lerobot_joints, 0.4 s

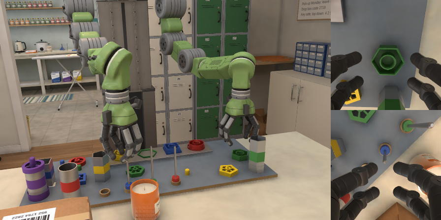R joints -9 49 12 36 139 120 104, 673 -102 998, 0 0 -100, 72 70 0, 19, tips 18 -17 147, 18 17 147, -18 17 146, -18 -17 147. L joints 13 6 51 42 138 122 35, 558 307 942, 0 0 -100, 0 100 0, 61, tips 19 38 147, 18 -39 146, -18 -39 147, -18 38 146. Torso joints 826. Base. Camera 1380 -141 1335, -93 21 -30, 23 97 -3
{"right_j1.pos": -9.0, "right_j2.pos": 48.6, "right_j3.pos": 12.3, "right_j4.pos": 36.2, "right_j5.pos": 139.5, "right_j6.pos": 119.7, "right_j7.pos": 104.3, "right_grip.pos": 15, "right_thumb_x.pos": 18.3, "right_thumb_y.pos": -17.5, "right_thumb_z.pos": 146.9, "right_index_x.pos": 18.4, "right_index_y.pos": 17.5, "right_index_z.pos": 146.8, "right_middle_x.pos": -18.4, "right_middle_y.pos": 17.4, "right_middle_z.pos": 146.4, "right_ring_x.pos": -18.4, "right_ring_y.pos": -17.0, "right_ring_z.pos": 146.6, "left_j1.pos": 12.9, "left_j2.pos": 6.4, "left_j3.pos": 50.7, "left_j4.pos": 41.7, "left_j5.pos": 137.9, "left_j6.pos": 122.2, "left_j7.pos": 34.9, "left_grip.pos": 49, "left_thumb_x.pos": 18.9, "left_thumb_y.pos": 38.4, "left_thumb_z.pos": 146.5, "left_index_x.pos": 18.4, "left_index_y.pos": -38.8, "left_index_z.pos": 146.5, "left_middle_x.pos": -18.4, "left_middle_y.pos": -38.8, "left_middle_z.pos": 146.6, "left_ring_x.pos": -18.4, "left_ring_y.pos": 38.4, "left_ring_z.pos": 146.3, "t1.pos": 826.2, "forward.pos": 0.0, "left.pos": 0.0, "turn_left.pos": 0.0}

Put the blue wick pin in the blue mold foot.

{"right_j1.pos": -9.0, "right_j2.pos": 48.9, "right_j3.pos": 10.8, "right_j4.pos": 36.0, "right_j5.pos": 140.6, "right_j6.pos": 117.6, "right_j7.pos": 105.4, "right_grip.pos": 15, "right_thumb_x.pos": 18.3, "right_thumb_y.pos": -17.6, "right_thumb_z.pos": 146.9, "right_index_x.pos": 18.4, "right_index_y.pos": 17.6, "right_index_z.pos": 146.8, "right_middle_x.pos": -18.4, "right_middle_y.pos": 16.6, "right_middle_z.pos": 146.8, "right_ring_x.pos": -18.4, "right_ring_y.pos": -17.3, "right_ring_z.pos": 146.7, "left_j1.pos": 12.9, "left_j2.pos": 6.5, "left_j3.pos": 50.6, "left_j4.pos": 41.6, "left_j5.pos": 138.0, "left_j6.pos": 122.2, "left_j7.pos": 35.0, "left_grip.pos": 49, "left_thumb_x.pos": 18.9, "left_thumb_y.pos": 38.8, "left_thumb_z.pos": 146.5, "left_index_x.pos": 18.4, "left_index_y.pos": -38.4, "left_index_z.pos": 146.4, "left_middle_x.pos": -18.4, "left_middle_y.pos": -38.9, "left_middle_z.pos": 146.4, "left_ring_x.pos": -18.4, "left_ring_y.pos": 38.2, "left_ring_z.pos": 146.3, "t1.pos": 826.1, "forward.pos": 0.0, "left.pos": 0.0, "turn_left.pos": 0.0}
